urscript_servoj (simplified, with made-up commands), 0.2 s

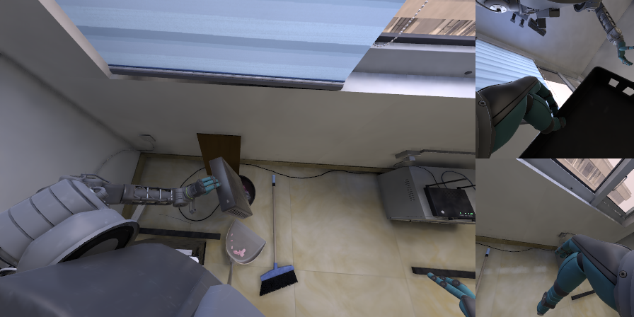R joints 10 138 -50 136 25 -5 94, 348 -467 874, 0 0 -100, 100 0 0, 96, tips 15 -12 123, 21 106 124, 4 106 125, -13 107 122. L joints -21 47 -48 91 30 80 -18, 284 185 694, 87 -49 -9, -2 14 -99, 0, tips 21 -29 124, 20 -41 110, 6 -34 97, -10 -29 89. Torso joints 244. Base. Head 37 69. Camera 204 34 1382, 29 22 -93, 61 -80 0
right: servoj([0.1708, 2.4066, -0.8706, 2.3652, 0.4386, -0.0798, 1.6323])
right: rq_move(0)
right: set_thumb([0.015, -0.012, 0.123])
right: set_index([0.021, 0.106, 0.124])
right: set_middle([0.004, 0.106, 0.125])
right: set_ring([-0.013, 0.107, 0.122])
left: servoj([-0.3632, 0.8182, -0.8359, 1.5883, 0.5238, 1.3975, -0.3176])
left: rq_move(255)
left: set_thumb([0.021, -0.029, 0.124])
left: set_index([0.020, -0.041, 0.110])
left: set_middle([0.006, -0.034, 0.097])
left: set_ring([-0.010, -0.029, 0.089])
set_torso([0.244])
set_base([0.000, 0.000, 0.0000])
set_head([0.6502, 1.2015])

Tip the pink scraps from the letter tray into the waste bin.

right: servoj([0.1697, 2.4062, -0.8691, 2.3646, 0.4389, -0.0807, 1.6325])
left: servoj([-0.3811, 0.7443, -0.8376, 1.4385, 0.4534, 1.6691, -0.3162])
left: set_thumb([0.022, -0.064, 0.108])
left: set_index([0.019, -0.030, 0.100])
left: set_middle([0.006, -0.029, 0.095])
set_base([0.000, 0.000, 0.0001])
